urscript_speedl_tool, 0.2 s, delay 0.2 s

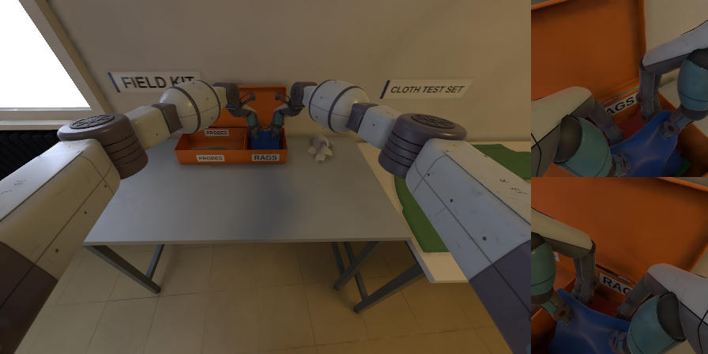R 41 505 795, -30 93 -21, -18 16 97, 0, tips 22 50 152, 30 70 154, 6 71 154. L -43 506 788, 30 93 -22, -17 -18 -97, 0, tips 22 -50 153, 31 -70 154, 5 -70 154. Base. Head 0 45. Camera 1447, 0 71 71, 100 0 0

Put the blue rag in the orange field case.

speedl(in_tool([-0.009, 0.018, 0.011, -0.06, -0.04, 0.00]), a=5) # right
rq_move(255) # right
set_thumb([0.000, 0.000, 0.000]) # right
set_index([0.000, 0.000, 0.000]) # right
set_middle([0.000, 0.000, 0.000]) # right
speedl(in_tool([-0.006, -0.024, 0.012, 0.05, 0.00, 0.02]), a=5) # left
rq_move(255) # left
set_thumb([0.000, 0.000, 0.000]) # left
set_index([0.000, 0.000, 0.000]) # left
set_middle([0.000, 0.000, 0.000]) # left
set_base([0.000, 0.000, 0.00])
set_head([0.00, 0.00])
